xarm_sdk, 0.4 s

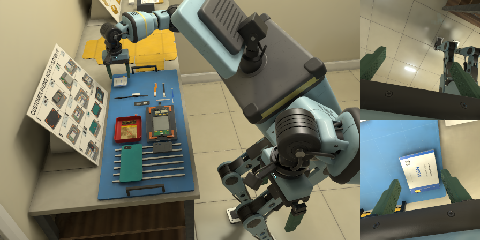R 540 -476 870, 0 0 -100, 98 -18 0, 70. L 279 425 1067, 0 0 -100, 0 -100 0, 110. Base. Camera 557 736 1662, -17 -72 -68, -96 27 -4
right.set_servo_cartesian([540.4, -476.2, 869.5, -180.0, 0.2, 79.7])
right.set_gripper_position(538)
left.set_servo_cartesian([278.9, 425.3, 1066.6, -180.0, 0.0, 0.0])
left.set_gripper_position(850)
base.move(0.0, 0.0, 0.0)

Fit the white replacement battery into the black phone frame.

right.set_servo_cartesian([543.4, -476.8, 852.6, -179.8, 0.7, 79.7])
base.move(0.0, -0.2, 0.0)
